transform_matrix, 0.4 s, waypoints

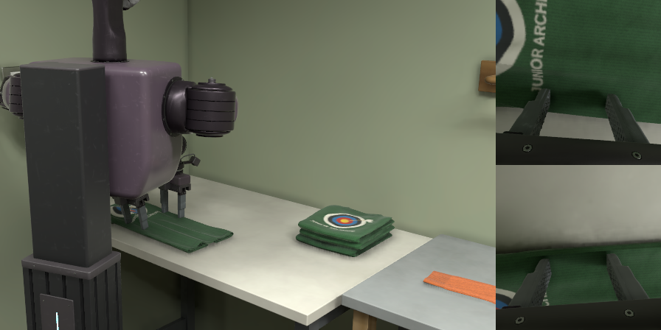R 524 104 807, 0 0 -100, -34 -94 0, 62. L 392 155 808, 21 -8 -97, -34 -94 0, 62. Base. Camera -1099 -752 1422, 91 34 -25, 36 -93 2
right matrix: 0.939 -0.343 -0.005 0.524 -0.343 -0.939 0.003 0.104 -0.005 -0.001 -1.000 0.807; gripper: 0.062
left matrix: 0.916 -0.342 0.212 0.392 -0.333 -0.940 -0.077 0.155 0.225 0.000 -0.974 0.808; gripper: 0.062
base: 0.000 0.000 0.000

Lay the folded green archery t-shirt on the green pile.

right matrix: 0.939 -0.343 -0.003 0.525 -0.343 -0.939 0.003 0.105 -0.004 -0.002 -1.000 0.796
left matrix: 0.925 -0.342 0.166 0.394 -0.336 -0.940 -0.063 0.154 0.178 0.003 -0.984 0.796
